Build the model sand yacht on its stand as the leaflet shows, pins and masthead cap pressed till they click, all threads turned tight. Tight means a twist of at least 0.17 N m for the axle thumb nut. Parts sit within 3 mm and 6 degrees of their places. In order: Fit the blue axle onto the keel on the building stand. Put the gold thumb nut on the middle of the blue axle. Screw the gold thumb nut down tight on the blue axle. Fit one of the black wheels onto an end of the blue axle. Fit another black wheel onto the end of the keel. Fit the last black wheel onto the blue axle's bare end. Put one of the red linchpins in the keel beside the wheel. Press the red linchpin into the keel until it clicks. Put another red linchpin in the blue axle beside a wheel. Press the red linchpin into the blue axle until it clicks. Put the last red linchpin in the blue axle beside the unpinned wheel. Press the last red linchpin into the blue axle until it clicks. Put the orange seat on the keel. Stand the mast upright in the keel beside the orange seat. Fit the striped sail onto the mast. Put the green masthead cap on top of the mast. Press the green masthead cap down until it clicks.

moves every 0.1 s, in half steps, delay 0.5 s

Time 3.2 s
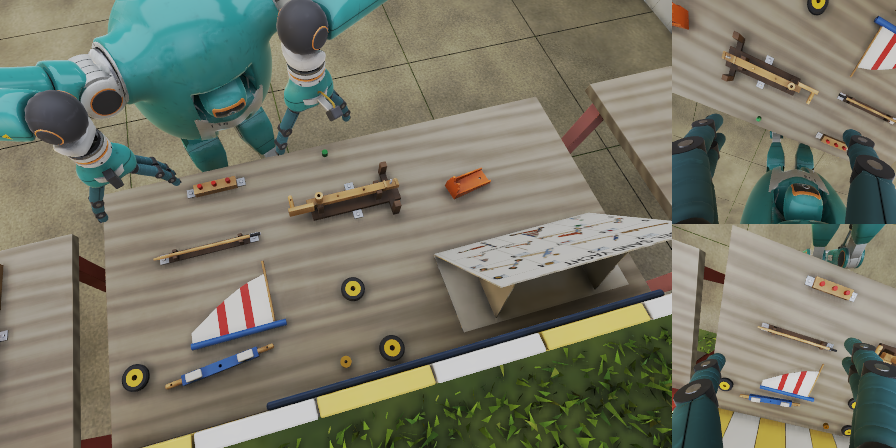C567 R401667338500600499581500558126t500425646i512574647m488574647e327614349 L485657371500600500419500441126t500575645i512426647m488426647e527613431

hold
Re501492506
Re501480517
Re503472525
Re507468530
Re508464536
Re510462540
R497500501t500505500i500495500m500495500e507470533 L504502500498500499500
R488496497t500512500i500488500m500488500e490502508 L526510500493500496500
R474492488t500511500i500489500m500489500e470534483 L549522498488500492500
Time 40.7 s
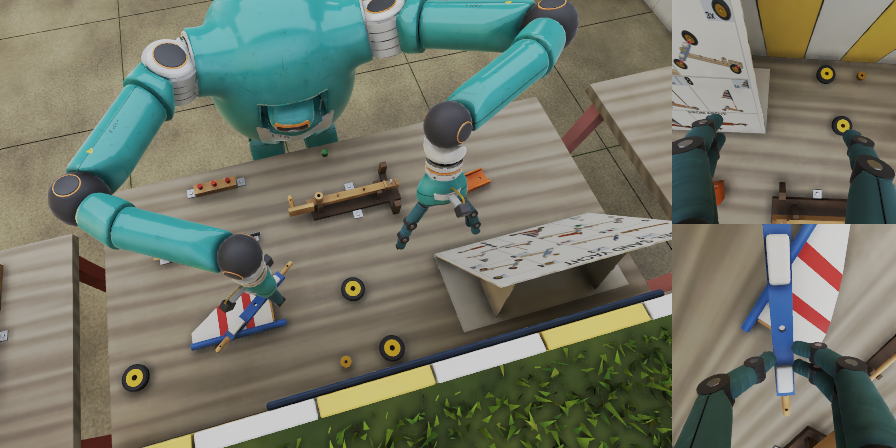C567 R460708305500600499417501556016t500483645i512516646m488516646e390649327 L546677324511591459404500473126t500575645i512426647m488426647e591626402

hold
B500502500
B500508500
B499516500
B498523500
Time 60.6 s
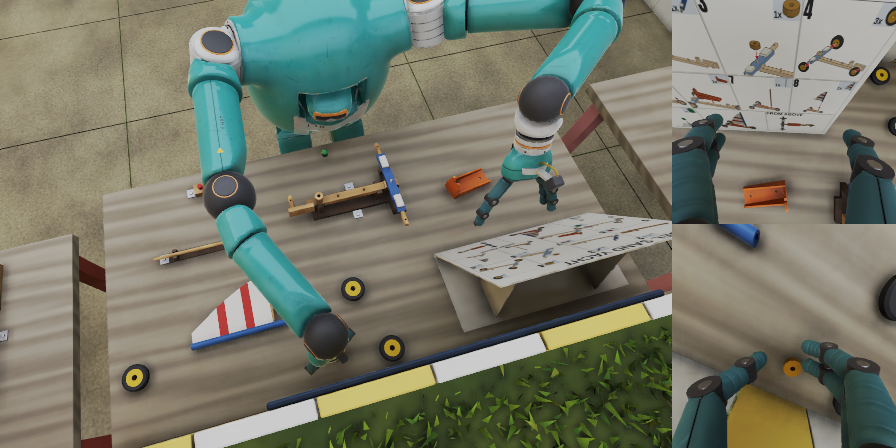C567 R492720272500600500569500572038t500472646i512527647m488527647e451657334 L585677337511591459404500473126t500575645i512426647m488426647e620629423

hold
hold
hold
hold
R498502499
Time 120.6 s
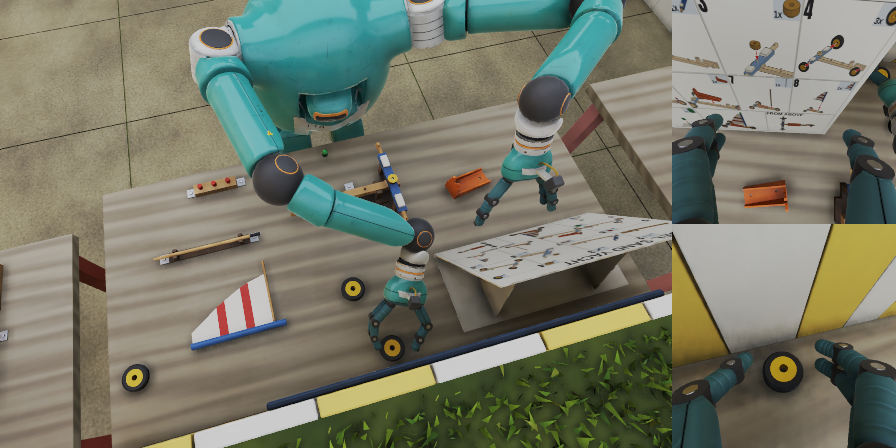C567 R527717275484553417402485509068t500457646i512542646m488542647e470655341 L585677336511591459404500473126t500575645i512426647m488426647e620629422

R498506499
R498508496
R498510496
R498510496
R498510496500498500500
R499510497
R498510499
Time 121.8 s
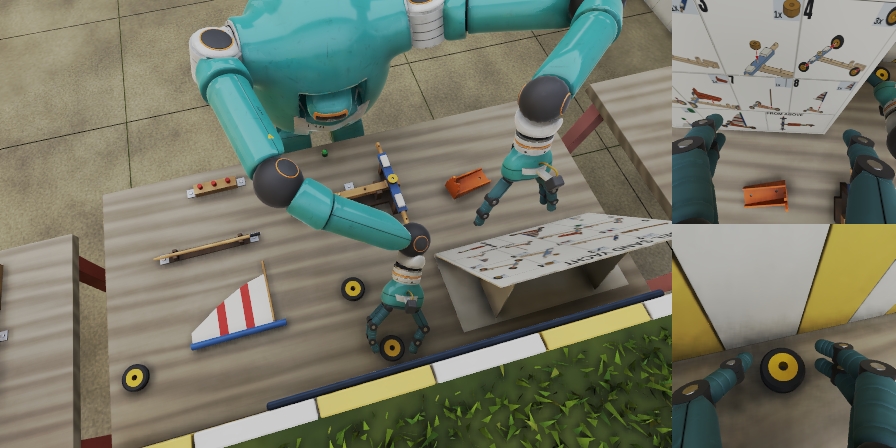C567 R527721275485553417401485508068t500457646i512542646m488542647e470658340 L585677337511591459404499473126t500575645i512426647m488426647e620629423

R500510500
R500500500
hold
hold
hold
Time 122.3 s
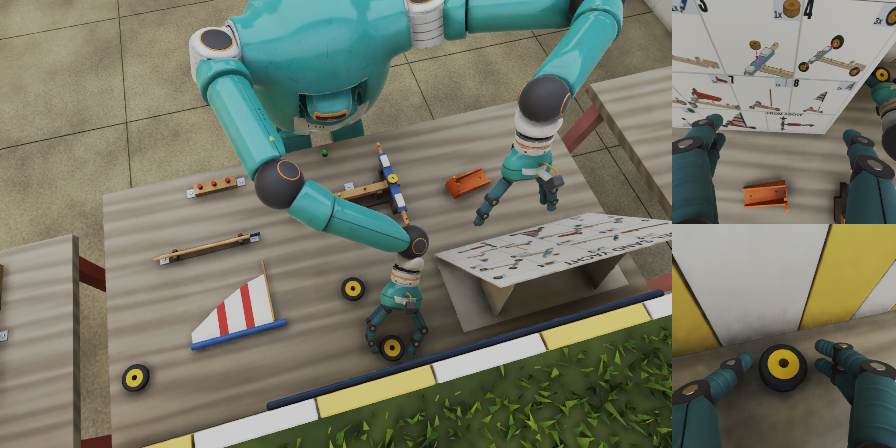C567 R526724274485553416401485508068t500457646i512542646m488542647e471660341 L585677337511591459404499473126t500575645i512426647m488426647e620629423

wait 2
Rm500491500
Rt500506500m500486500
Rt500520500m500486500
Rm500487500
Rm500487499
Rm500484498
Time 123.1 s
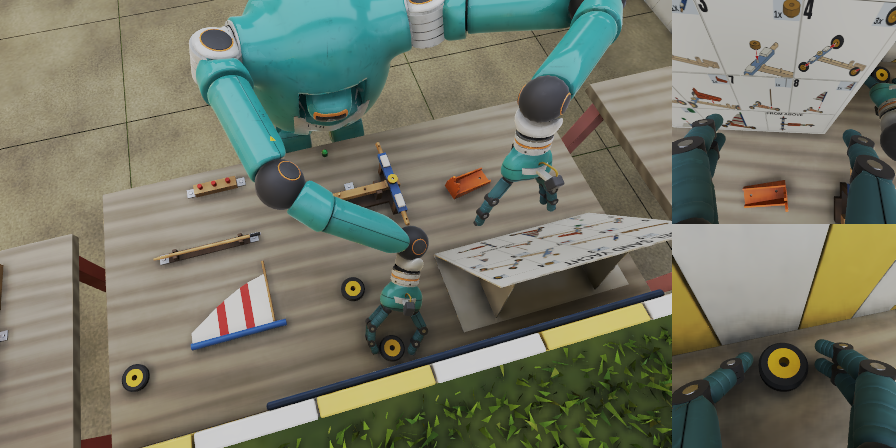C567 R526724274485553417401485508067t500457646i512542646m488540647e471660341 L585677337511591459404499473126t500575645i512426647m488426647e620629423

Rt500508499
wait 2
R500486500t500509498
R501468503
R500448507504500500500
R498436518511500502500
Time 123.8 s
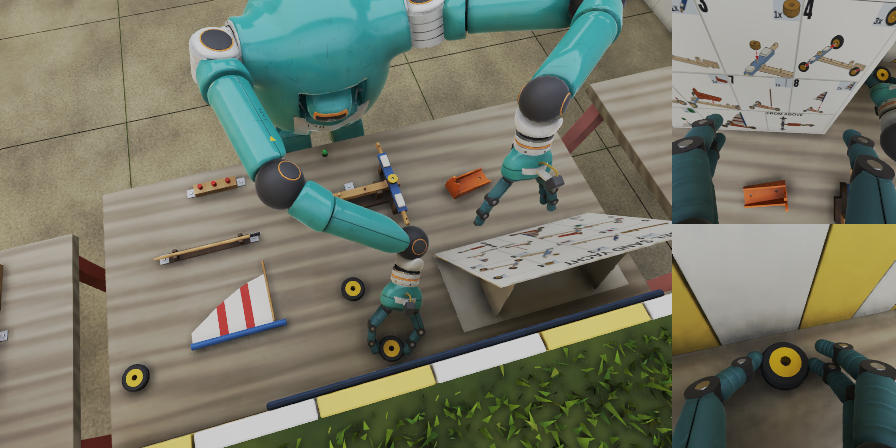C567 R526724274485553417401485508053t500467647i512542646m488533648e471660341 L585677337511591459404499473126t500575645i512426647m488426647e620629423

R498428537522500507500
R498430558531498508500
R497448579533496507500
R494468594536496507500
R494482601536498507500
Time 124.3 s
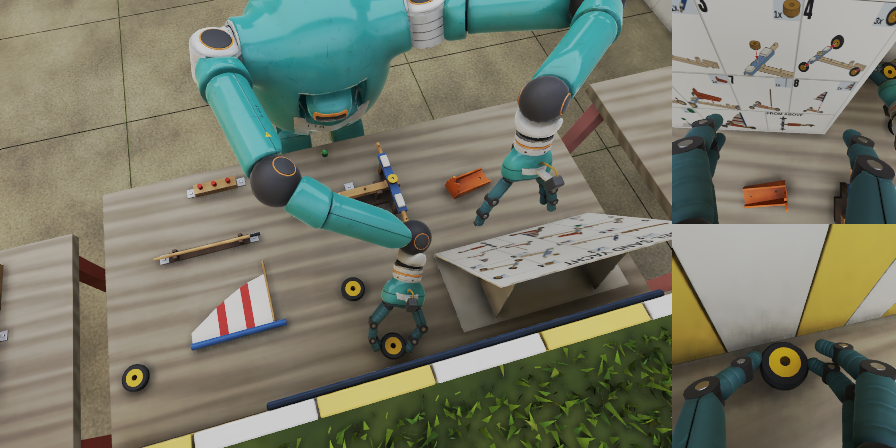C567 R526714276485556418402484507053t500467647i512542646m488533648e468652340 L585677336511591459404499473126t500575645i512426647m488426647e620629423

R496488602534498506500
R496488602533496507500
R496488602533496507500
R495488604536498507500
R496490602536498507500
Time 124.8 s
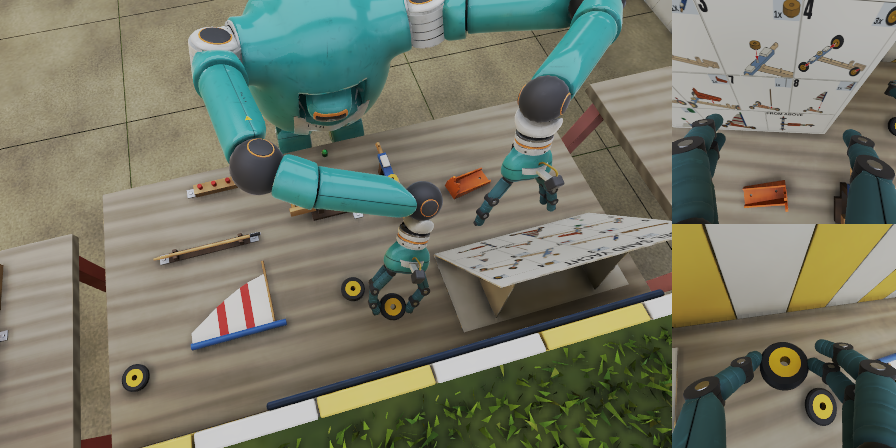C567 R526702298484577439403478498053t500467647i512542646m488533648e463640339 L585677337511591459404499473126t500575645i512426647m488426647e620629423

R496490602536496504500
R496492602534496503500
R496490602534496503500
R496490602535496501500
R496490602536496499500
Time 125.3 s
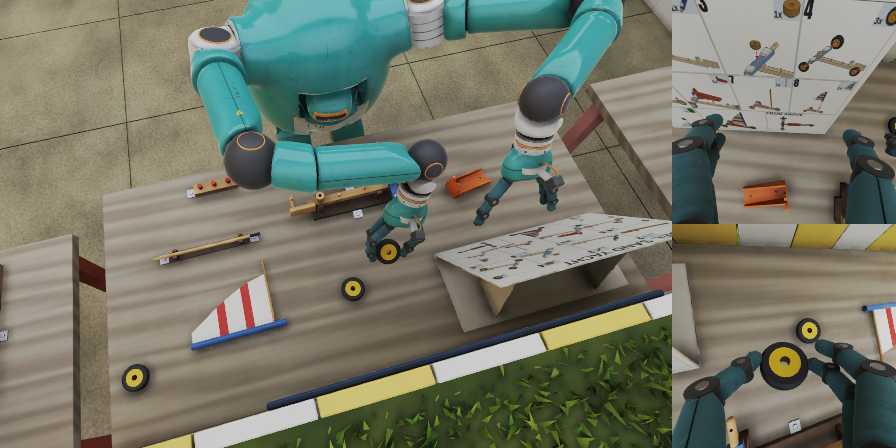C567 R525699327481592465404475486053t500467647i512542646m488533648e463637339 L585677337511591459404499473126t500575645i512426647m488426647e620629423

R495490599536494499500e503508499
R496488602536494499500
R496488602534496498500
R494490601534496498500
R495492599535494497500
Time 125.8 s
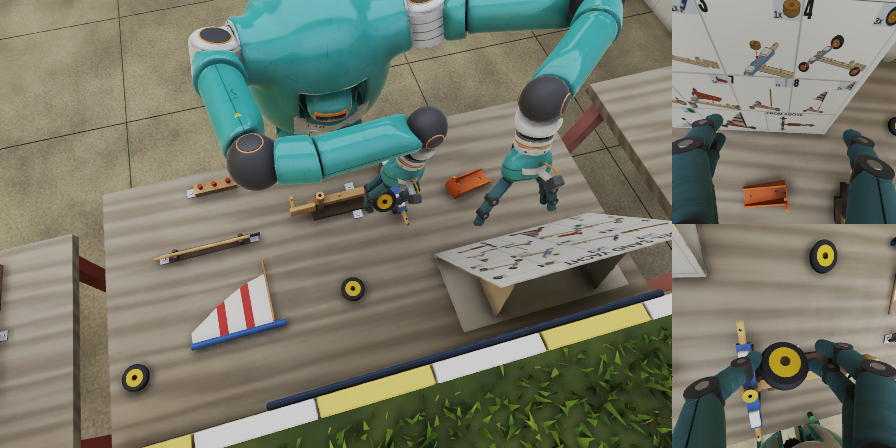C567 R524696355482598494405481475053t500467647i512542646m488533648e463639339 L585677337511591459404499473126t500575645i512426647m488426647e620629423

R497496600537494498500
R498506596537494498500
R497530579534494496500
R496552557529496495500
R497556534521498497500
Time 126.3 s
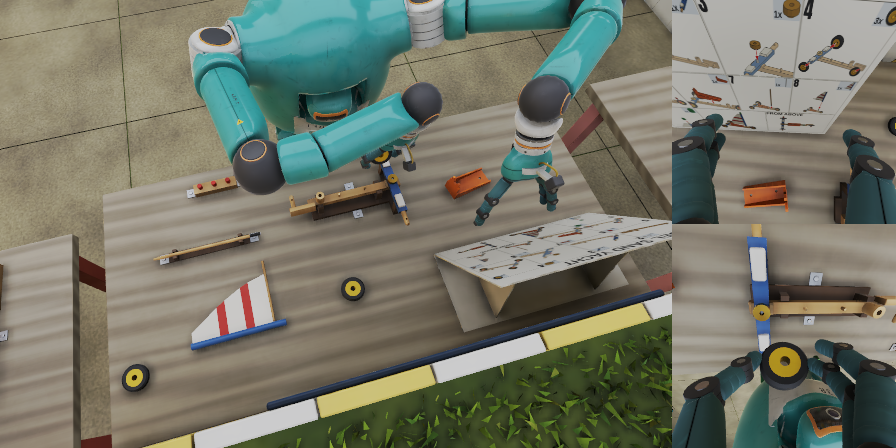C567 R523693383484596524407493465053t500467647i512542646m488533648e466644339 L585677337511591459404499473126t500575645i512426647m488426647e620629423

R500546519513500499500
R500526507
hold
hold
R501500498
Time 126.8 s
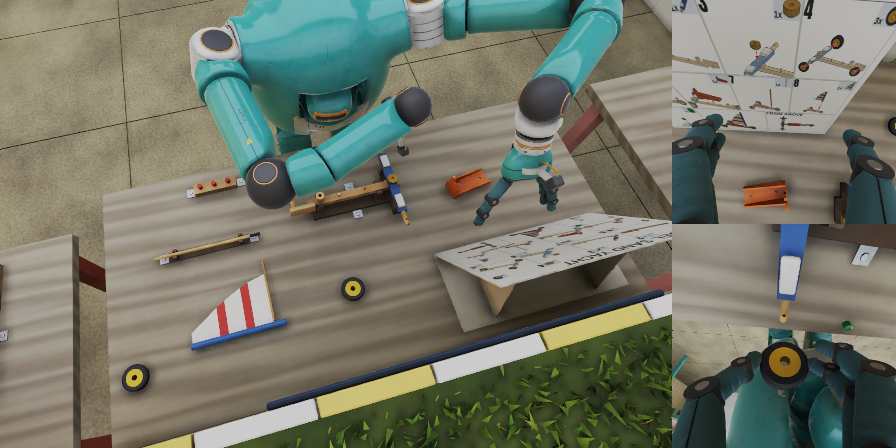C567 R523701402485586549408506461053t500467647i512542646m488533648e467659339 L585677336511591459404499473126t500575645i512426647m488426647e620629423

R501502498
R503512495501498498500
R503524492503496499500
R504532491503496502500
R505534492503496502500
R504530493
R502524497
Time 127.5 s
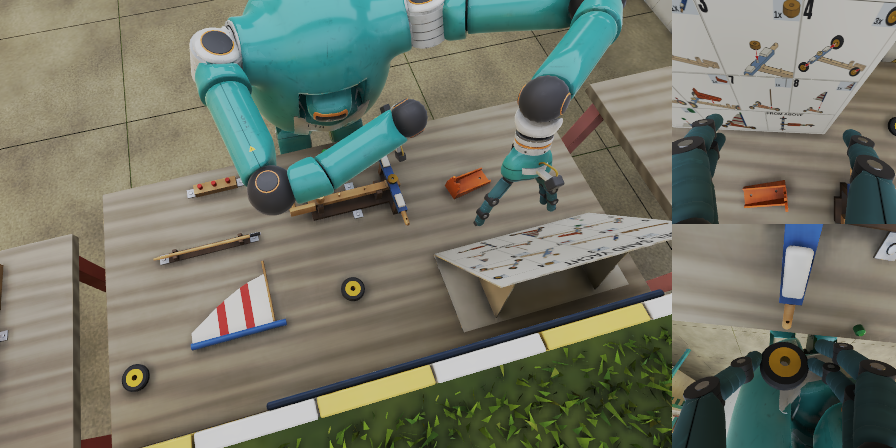C567 R523705403485585551408507461053t500467647i512542646m488533648e466663339 L585677337511591459404499473126t500575645i512426647m488426647e620629423

hold
R501504498
hold
hold
hold
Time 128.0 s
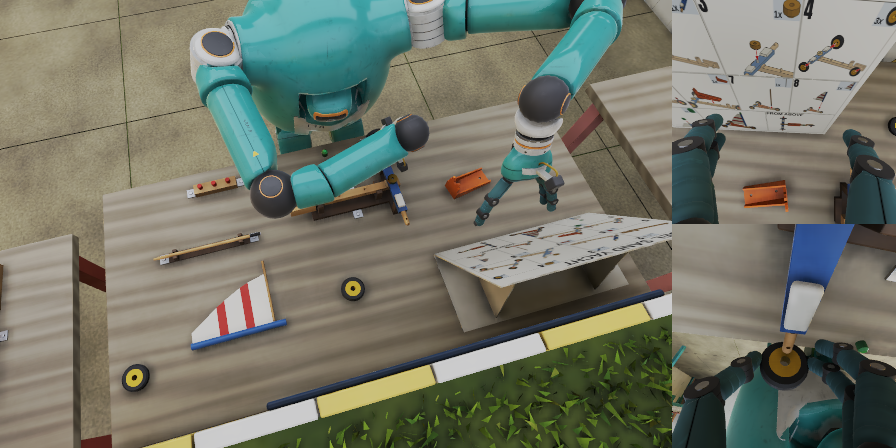C567 R524713401483583552409508458053t500467647i512542646m488533648e467668340 L585677337511591459404499473126t500575645i512426647m488426647e620629423

R500500496
R501500491503500499500
R502498489
R502498489
R504500491
R504500491
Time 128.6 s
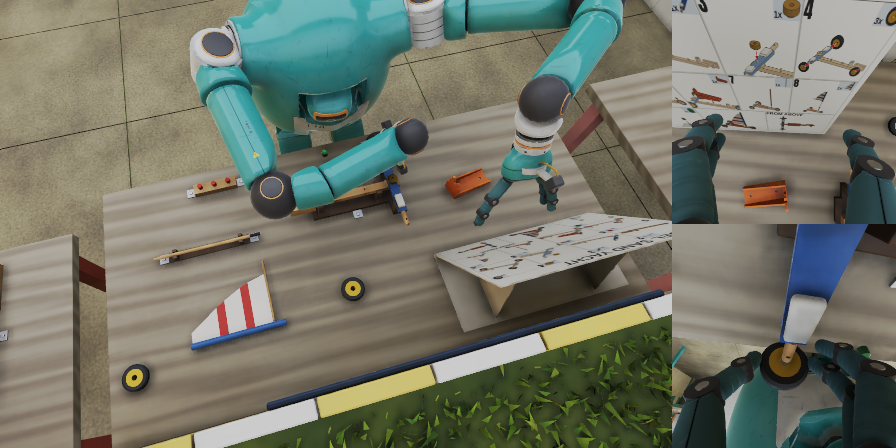C567 R524714401483584552409508458053t500467647i512542646m488533648e467668340 L585677337511591459404499473126t500575645i512426647m488426647e620629423

R504500491
R502500489
R502500489
R502500489
R504500491
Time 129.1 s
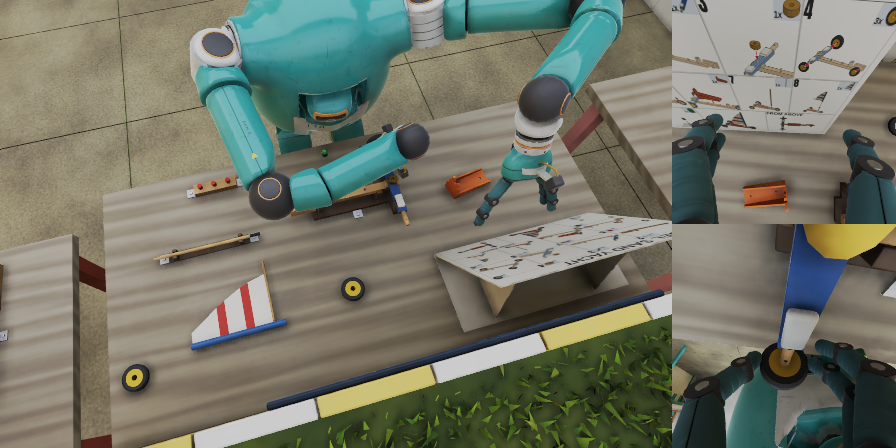C567 R525714398483583553409508459053t500467647i512542646m488533648e466669340 L585677337511591459404499473126t500575645i512426647m488426647e620629423

R504500491
R504498491
R502498489
R502500489
R504500491
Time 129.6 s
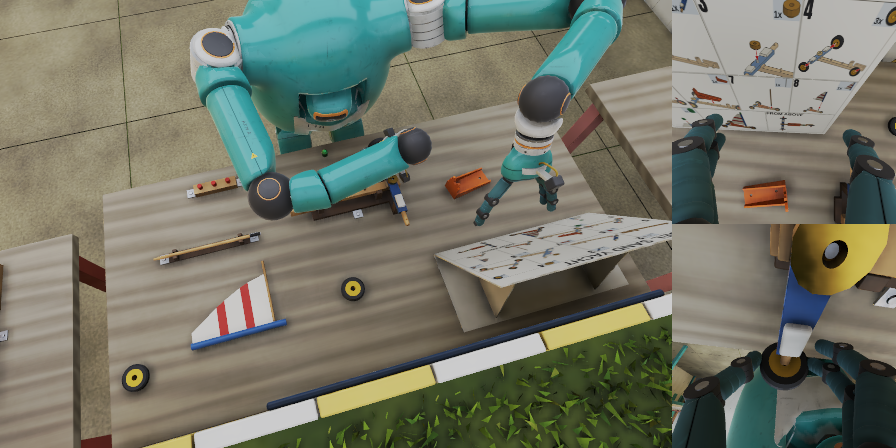C567 R526714395483583553409509459053t500467647i512542646m488533648e465669339 L585677337511591459404499473126t500575645i512426647m488426647e620629423

R504500491
R504500491
R503500492
R503500492
hold
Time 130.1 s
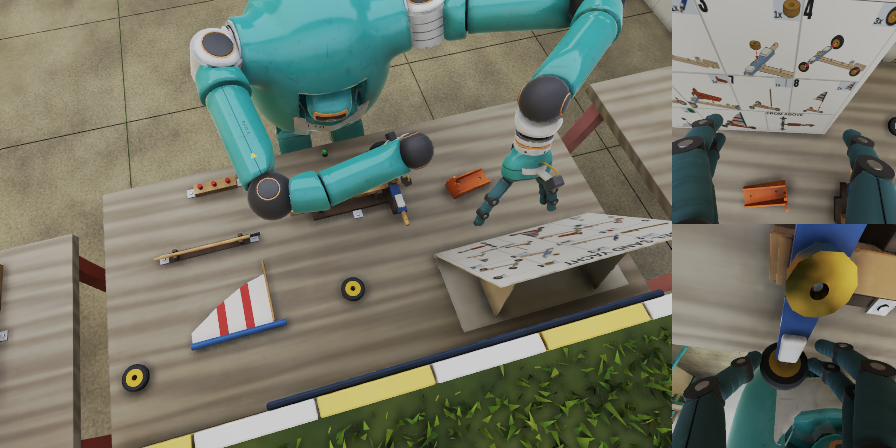C567 R526714393483583553409508459053t500467647i512542646m488533648e465668339 L585677337511591459404499473126t500575645i512426647m488426647e620629423

hold
hold
Rt500507499m500488498
Rt500502500m500496500
R500498496t500499500i500501500m500501500
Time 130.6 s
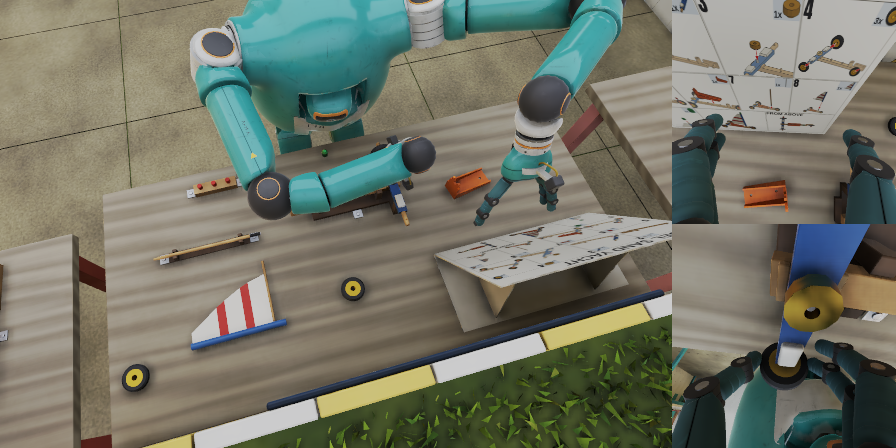C567 R527714391483583554409508459053t500467647i512542646m488533649e465668339 L585677337511591459404499473126t500575645i512426647m488426647e620629423

R500496496t500498500i500503500m500502500
R499486497t500497500i500504500m500503500
R500472500t500496499i500505500m500504499
R499454502t500490499i500507500m500509499
R498440499498500499500t500493499i500503500m500507498
R492438478496496488500t500496499i500499500m500504498
R487448454491490473500i500496500
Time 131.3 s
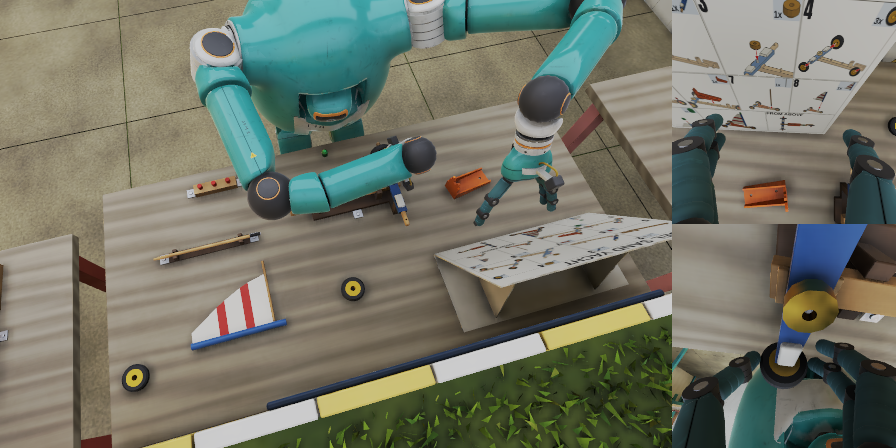C567 R527713390483583553409508459058t500464647i512544647m488535649e465667339 L585677336511591459404499473126t500575645i512426647m488426647e620629422

R480466428488482456500i500494500
R474484407483476441500m500499500
R471498398478472438500e379512477
R471506398474472440500
R472510399469472442500
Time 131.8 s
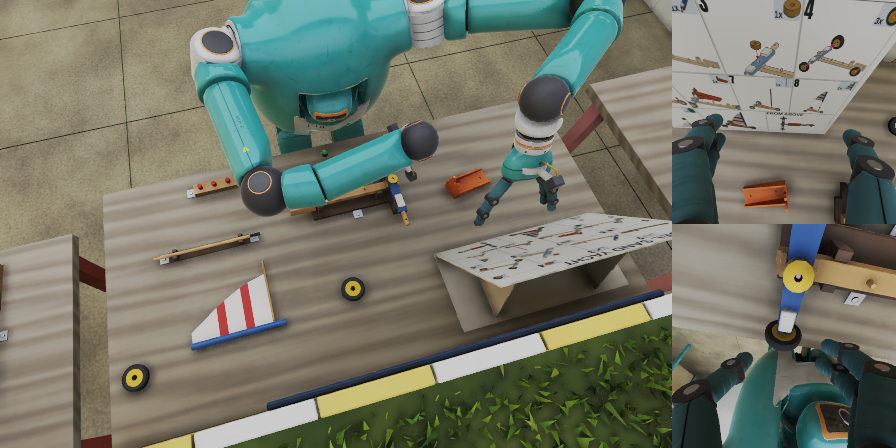C567 R526699385490586550412516455071t500457646i512547647m488543647e461660336 L585677337511591459404499473126t500575645i512426647m488426647e620629423

R472516399465472444500
R473516397461474446500
R472518399457476449500
R472520399453476451500
R474524400448478455500
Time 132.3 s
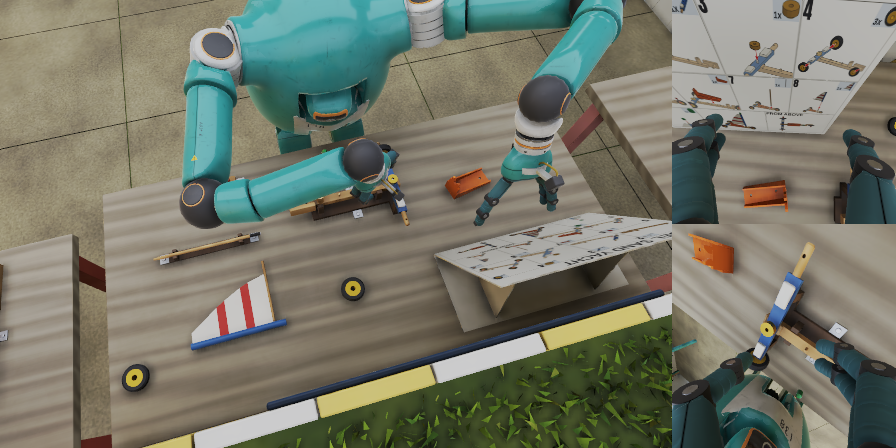C567 R519698358529590531443543430069t500457646i512543647m488542647e430664332 L585677337511591459404499473126t500575645i512426647m488426647e620629423

R476530401444482457500
R477536407445484460500
R478542412447488464500e447544542
R481544426453490470500
R489544455469494482500
